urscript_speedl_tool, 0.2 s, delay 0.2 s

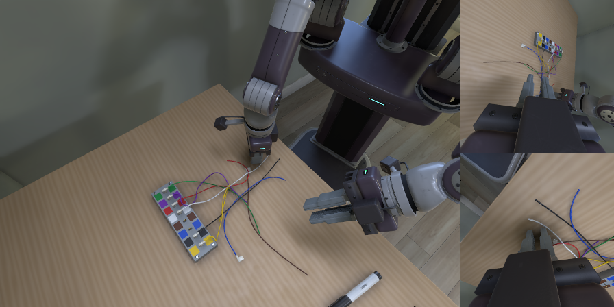R 59 610 389, 1 100 1, 11 1 -99, 16. L 148 472 180, -76 65 7, -44 -59 68, 17. Camera 1423, -1 84 55, 100 1 0

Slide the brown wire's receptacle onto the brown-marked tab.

speedl(in_tool([-0.002, 0.056, 0.001, 0.00, 0.00, 0.00]), a=5) # right
rq_move(206) # right
speedl(in_tool([0.000, 0.000, 0.000, 0.00, 0.00, 0.00]), a=5) # left
rq_move(208) # left
